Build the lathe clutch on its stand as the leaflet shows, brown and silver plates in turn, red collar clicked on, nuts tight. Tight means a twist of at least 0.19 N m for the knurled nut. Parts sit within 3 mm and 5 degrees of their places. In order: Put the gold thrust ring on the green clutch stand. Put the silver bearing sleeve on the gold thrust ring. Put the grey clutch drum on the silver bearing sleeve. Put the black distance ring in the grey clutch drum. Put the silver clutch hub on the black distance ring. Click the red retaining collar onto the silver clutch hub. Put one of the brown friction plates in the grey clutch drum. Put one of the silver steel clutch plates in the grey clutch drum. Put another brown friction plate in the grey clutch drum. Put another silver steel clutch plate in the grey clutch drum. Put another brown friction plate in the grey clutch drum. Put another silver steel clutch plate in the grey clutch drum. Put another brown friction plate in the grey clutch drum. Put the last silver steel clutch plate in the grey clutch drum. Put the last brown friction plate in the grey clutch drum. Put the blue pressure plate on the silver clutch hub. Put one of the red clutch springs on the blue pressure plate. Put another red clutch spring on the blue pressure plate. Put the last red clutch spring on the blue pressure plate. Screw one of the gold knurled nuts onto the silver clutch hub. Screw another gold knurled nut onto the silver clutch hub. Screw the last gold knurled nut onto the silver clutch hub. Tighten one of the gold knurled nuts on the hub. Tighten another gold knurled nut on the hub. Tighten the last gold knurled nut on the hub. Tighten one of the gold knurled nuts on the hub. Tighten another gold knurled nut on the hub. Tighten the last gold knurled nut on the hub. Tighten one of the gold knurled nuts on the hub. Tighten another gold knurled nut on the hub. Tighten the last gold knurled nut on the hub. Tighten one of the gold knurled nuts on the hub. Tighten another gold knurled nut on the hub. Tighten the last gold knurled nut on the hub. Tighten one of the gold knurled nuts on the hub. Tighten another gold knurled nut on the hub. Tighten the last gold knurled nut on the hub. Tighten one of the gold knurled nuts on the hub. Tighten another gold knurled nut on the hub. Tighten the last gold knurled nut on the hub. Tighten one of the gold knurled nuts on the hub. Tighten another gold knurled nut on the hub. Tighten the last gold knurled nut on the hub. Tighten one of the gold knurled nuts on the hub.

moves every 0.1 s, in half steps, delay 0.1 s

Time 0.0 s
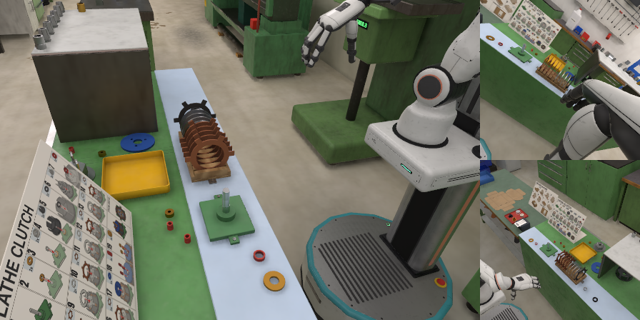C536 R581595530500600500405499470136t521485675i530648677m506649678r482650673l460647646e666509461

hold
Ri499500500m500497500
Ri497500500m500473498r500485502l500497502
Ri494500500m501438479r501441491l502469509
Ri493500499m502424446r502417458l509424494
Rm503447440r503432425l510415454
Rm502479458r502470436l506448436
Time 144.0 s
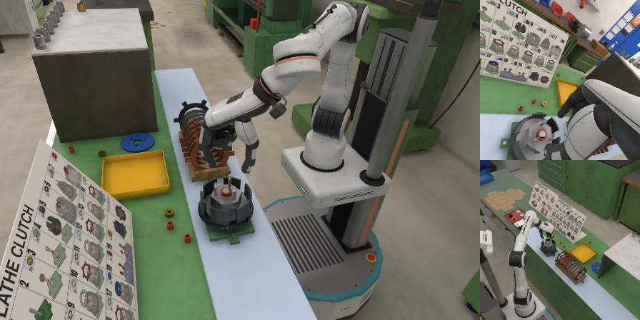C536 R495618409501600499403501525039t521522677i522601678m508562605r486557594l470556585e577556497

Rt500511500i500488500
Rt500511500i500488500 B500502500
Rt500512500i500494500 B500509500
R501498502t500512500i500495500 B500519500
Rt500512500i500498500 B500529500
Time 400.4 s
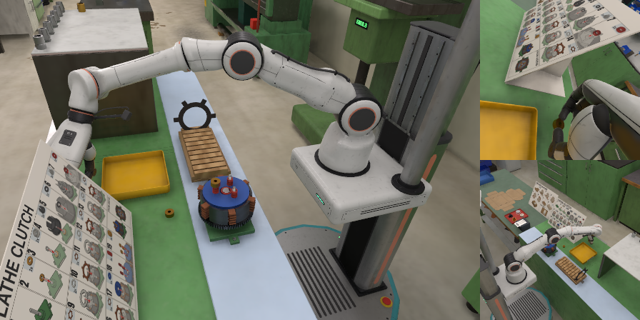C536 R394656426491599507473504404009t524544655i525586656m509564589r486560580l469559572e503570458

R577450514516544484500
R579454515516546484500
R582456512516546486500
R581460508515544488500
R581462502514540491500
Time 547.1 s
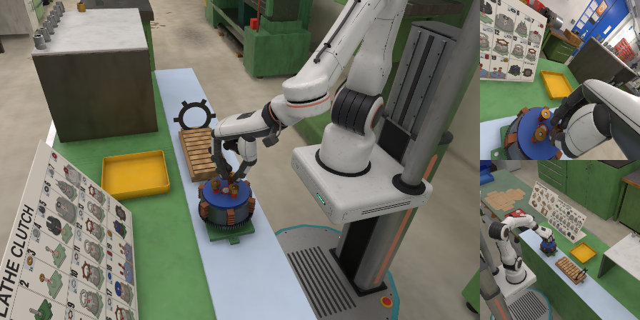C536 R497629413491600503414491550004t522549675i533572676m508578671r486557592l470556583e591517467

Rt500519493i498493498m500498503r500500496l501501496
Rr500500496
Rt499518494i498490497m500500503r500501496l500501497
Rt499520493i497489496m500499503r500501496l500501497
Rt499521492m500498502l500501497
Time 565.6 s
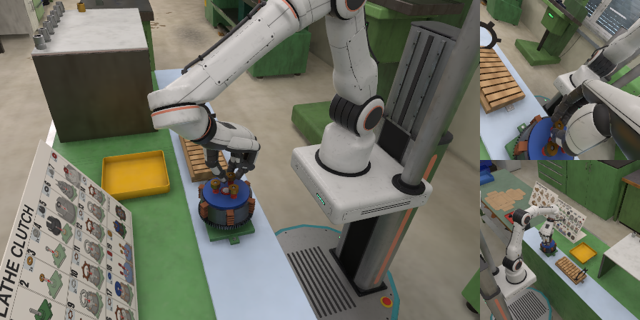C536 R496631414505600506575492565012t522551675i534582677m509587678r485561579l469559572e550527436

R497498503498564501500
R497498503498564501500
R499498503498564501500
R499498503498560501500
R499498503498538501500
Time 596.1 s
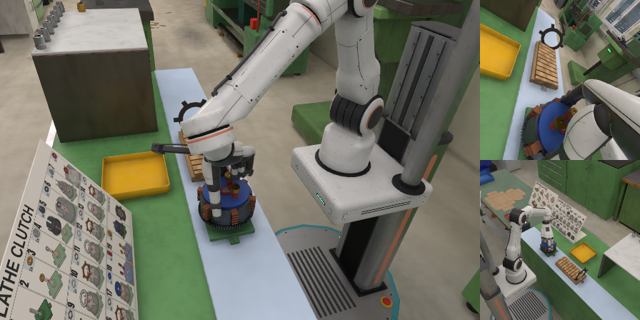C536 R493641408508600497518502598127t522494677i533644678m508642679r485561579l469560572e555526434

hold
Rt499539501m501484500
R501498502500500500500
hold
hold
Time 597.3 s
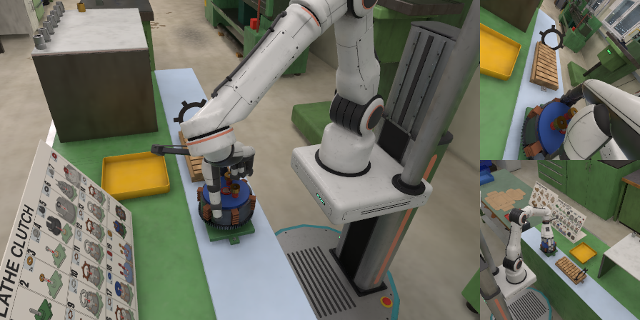C536 R493641408508600498518501598131t520492676i533645678m509644679r485561579l469560572e555526434

Rt500497500m500504500r501500501l500500501
Rt501493499i500503499m500504500r501499502l499500504
Rt501495499i500505499r501497508l500497507
Ri501506498m500502499r500498505l501496508
Rr500496506
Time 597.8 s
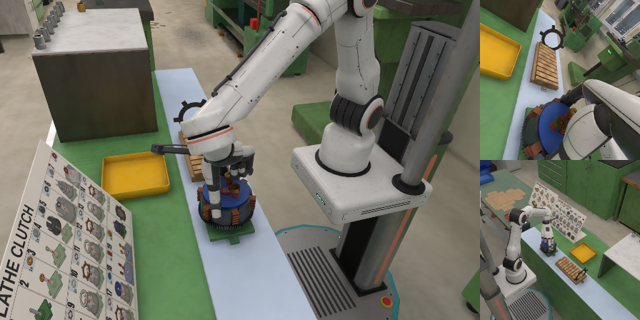C536 R493641408508600498518501598136t521485675i533646678m509648679r486559583l468559576e555526434

Ri500501500r500497505l501500502
Rl501500502
Rr500500503l501500502
hold
Rr499501502l501500502
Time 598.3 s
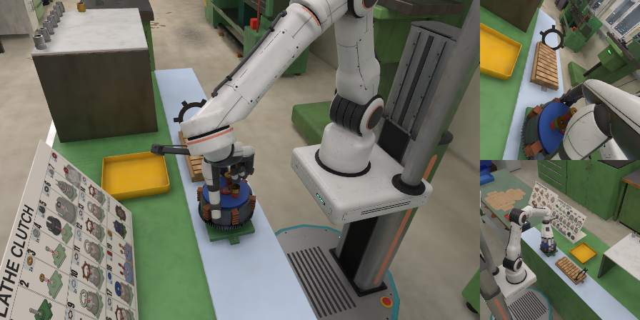C536 R493641408508600498518501598136t521484675i533648677m509649678r487555591l470556583e555526434

hold
Rr500501502
R501494502498500501500r500501501
R502488499498498501500
R502474499498498501500
R501464502t500501500i500498500m500498500
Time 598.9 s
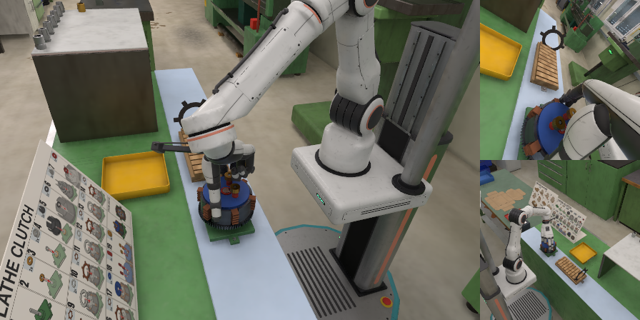C536 R493640408508600497517502599136t521484675i533648677m509649678r486557594l470556585e556525435

R501456504t500507501i500492500m500492500
R501452502t500512501i500489500m500487500
R502452499500498500500t500515501m500487500
R502456499500496500500t500513500i500491499m500487500
R504466499503490501500t500512500i500488500m500487500
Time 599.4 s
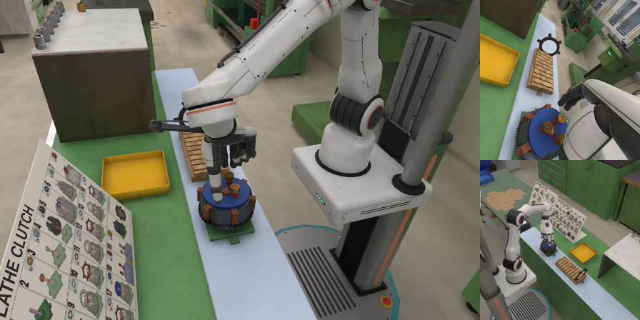C536 R493627408508600496516503599114t521499677i533635678m509635678r486557594l470556585e560523438

R506480498503484501500t500513500i500487500m500488500
R509488497503482503500t500513500i500487500m500488500
R509492495504480505500t500511500i500488500m500488500
R511494494503478503500t500510500i500488500m500488500
R511494494503478503500t500509500i500488500m500488500
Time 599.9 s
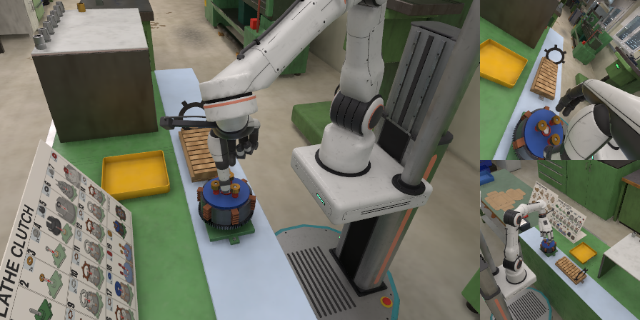C536 R495623406505600500500500600075t521518677i533614678m509614678r486557594l470556585e565521440

R509494495502476506500t500509500i500488500m500488500
R509494495502478506500t500509500i500488500m500489500
R509494495503478503500t500509500i500489500m500488500
R511492494503478503500t500510500i500490500m500489500
R511494496501478504500t500510500i500495500m500495500
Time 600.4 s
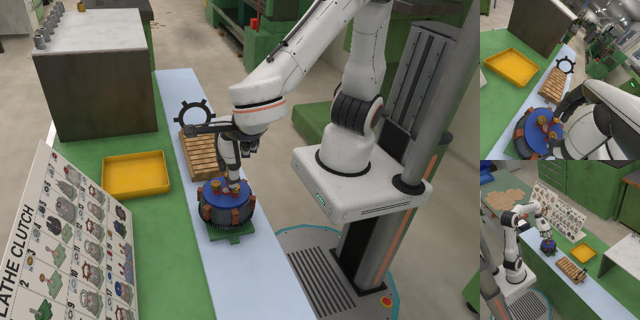C536 R497621404501600504477497597041t521533677i533595678m509595678r486557594l470556585e570520443

R509494495501478504500t500501500i500499500
R509494497503478503500t501510497i500494498m500494498r500501498l500500498
R509494495502478506500t500503500i500499500m500498500r500501500l500499500
R508498497501482504500t500508498i500497499m500498499r500500499l500500499
R506502498501488502500t499496501i500503501m500502501r500500501l500500501
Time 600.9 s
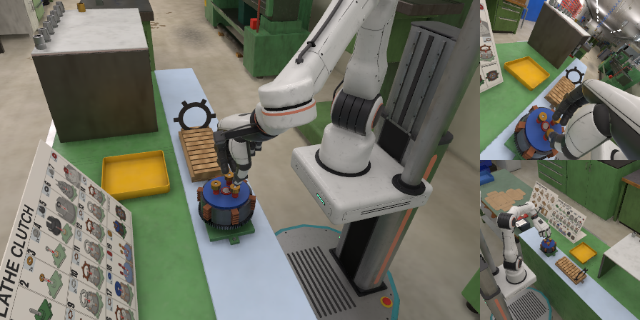C536 R499620403496600506457493590024t522543676i533589677m509588677r486557593l470555584e576518447

R502506499501494502500t500499500i500501500
R503510501t501510498i499496499m500495499r500500498l501500498
R501512502t500501501i500500501m500501501r500500501l501500500
R499510503t500506499i500497500m500497499r500500499l500500499
R501508502t499494502i501503501m500503501r500500502l500500502
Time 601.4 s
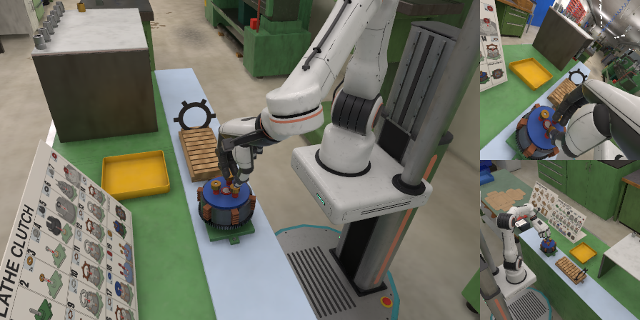C536 R500623402495600506454492588020t522547675i533588678m509588677r486557593l470556584e576518448

R501506502l500500501
Rm500503501
hold
hold
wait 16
R504506505502498499500
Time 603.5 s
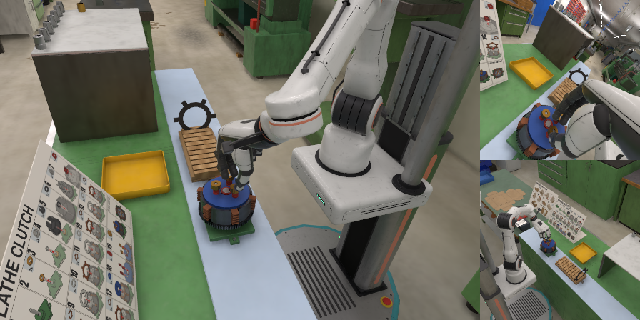C536 R500624402495600506454492588026t521543677i534590678m509590678r486557594l470556585e576518447

R507512508504498501500
R506516506
R503520503
R501520502
R499518503t500504500i500497500m500497500
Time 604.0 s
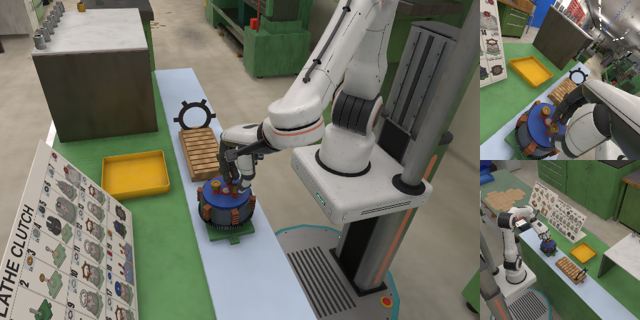C536 R501628403495600508453490588026t521543677i534590678m509590678r486557594l470556585e575518446

R499512503t500506500i500495500m500495500
R501508502t500506500i500495500m500495500
Rt500501500i500495500m500495500
Rt500502500i500499500m500499500
Rt501515496i499494498m500494497r500500498l500500498
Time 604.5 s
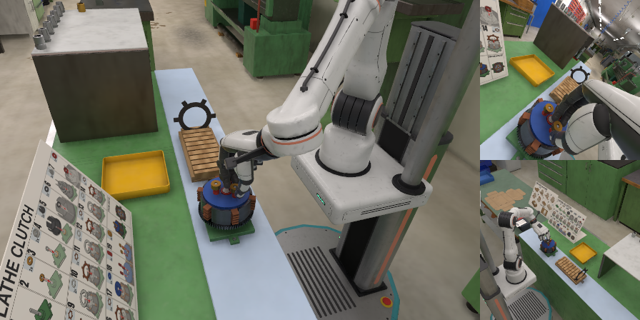C536 R501631403494600508453490588018t521546677i534585679m509585679r486557594l470556585e574519444

Rt503528490i498488495m499488494r500500496l501500496
Rt504537485i497483493m499484492r500500496l501501496
Rr500500496l501501496
Ri496483494m499483492r500500496l501501496
R499500504500504500500r500500496
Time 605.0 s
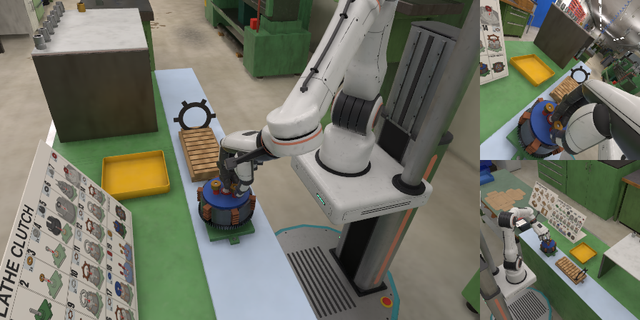C536 R501631403495600508453490588013t521550676i534584678m509585677r486557589l470557580e574519444

R499500503500530500500r499501496l500501497
R500500500500558500500r499501496l500501497
R498500501500570500500t505532487i497484494m500484493r500501496l500501497
R499500503499568498500t507532487m500483492r500501496l500501497
R499500503499542498500t510533487i496484494m500482492
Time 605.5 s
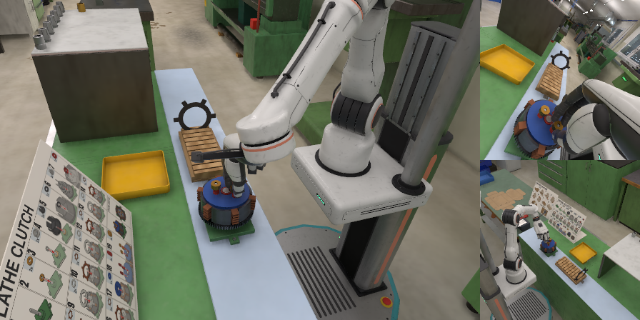C536 R500631403498600509494491599012t515551676i534583677m508585678r486558582l470558574e567522436

Rt512533487r499502498l500501498
R503498503500502500500t514533487m499481491
hold
R503498503500506500500t515534487r500502499
R501498504500528500500
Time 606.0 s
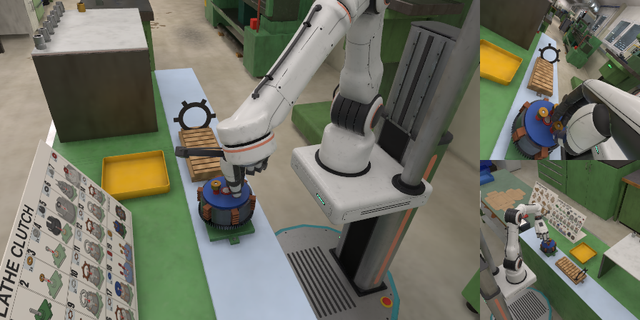C536 R500631403500600510506491599012t515551676i534583677m508585678r486560580l469559572e563524433

R499498504500548500500
R501500504500536500500
Rt515534486i496484494
hold
hold
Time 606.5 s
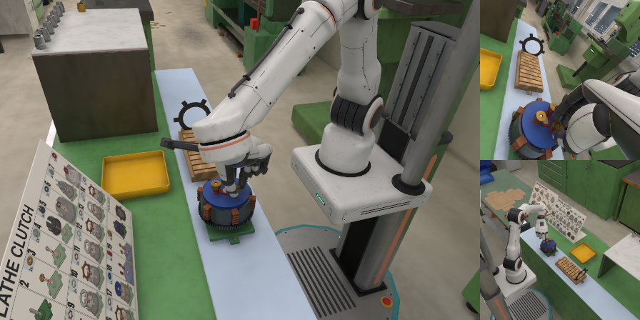C536 R500631403502600510529490595012t516551676i534583678m508585678r486561579l469559572e558526431

R501498502t508518495i498491497m500491496
Rt499500500i500499500m500499500
R501494502t500499500i500501500m500501500
R501486502t501499500i500502500m500501500
R501470502t501499499i499502499m500501499
R501454502t501501499i499499499m500499499
R506440504500502500500t501494500i500505500m500505500r500499502l500499502
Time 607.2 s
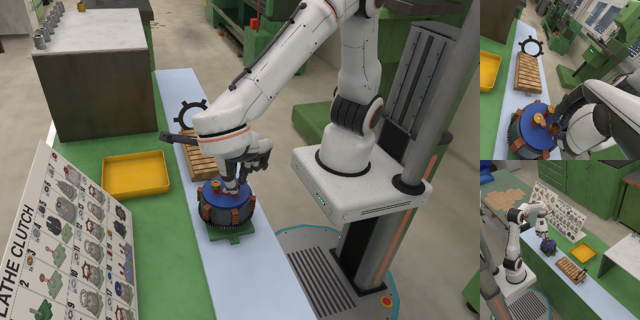C536 R500626403502600509529491595017t516548676i534586677m508587678r486561579l469559572e558525432

R511430507t503488501i500511501m500511500r500498506l501498505
R525426510500500500500t504484501i500516501m501516500r500495507l501496506
R538426512t503483500i500517500m501517500r500498508l501498507
R550430516t502484500i500516500m501516500
R553440518t501489500i500510500m500509500r500501505l500501504
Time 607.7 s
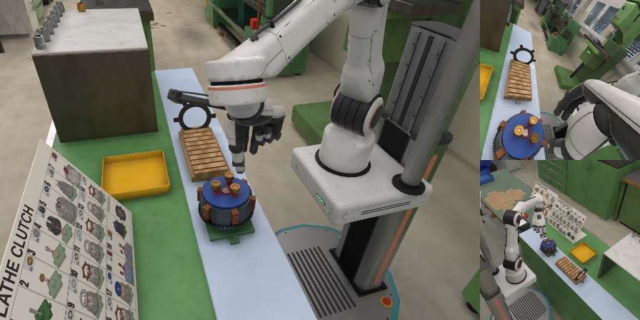C536 R506607404502600508530492595055t520529676i534605678m509606678r486557588l469556580e566521439

R541458515r500500503l500500502
R527472512r500500503l500500502
R513488506r500499502l501500502
Rl501500502
Rl501499501
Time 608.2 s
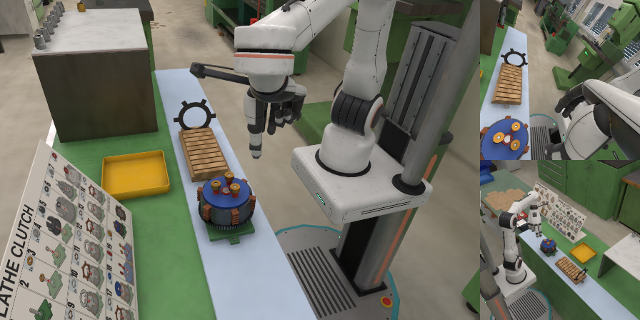C536 R515599407502600508530492595070t521521676i534612678m509613678r486557593l470556584e573519446

hold
hold
hold
hold
hold
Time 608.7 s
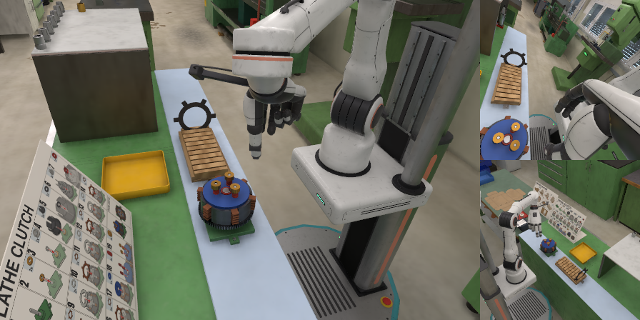C536 R515599407502600509530491595070t521521676i534612678m509613678r486557594l470555584e573519445

hold
hold
hold
hold
hold
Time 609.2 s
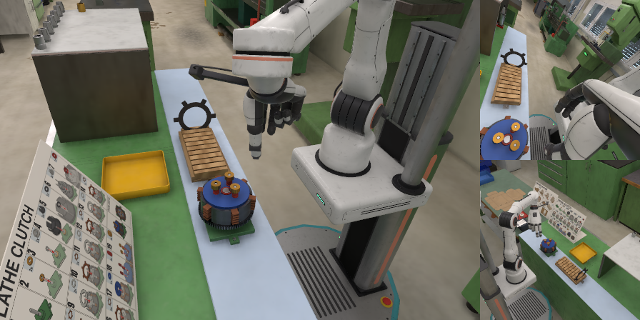C536 R514599407502600509530491595070t521521676i534612678m509613678r486557594l470555584e573519445

done
